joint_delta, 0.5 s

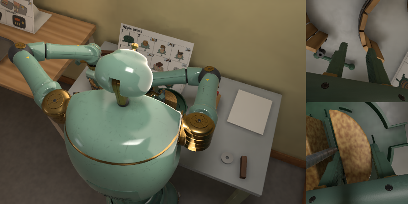R joints 83 10 -102 109 123 -125 68, 320 -52 890, -6 -33 -94, -98 20 -1, 45. L joints 106 57 -119 118 108 -82 162, 410 271 917, -1 1 -100, 98 -21 -1, 33. Torso joints 338. Base. Camera -357 -201 2015, 53 13 -84, 21 -98 -2

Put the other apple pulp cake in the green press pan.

R502500498501501502500515 L501501500501501499501500 T499 B500500500
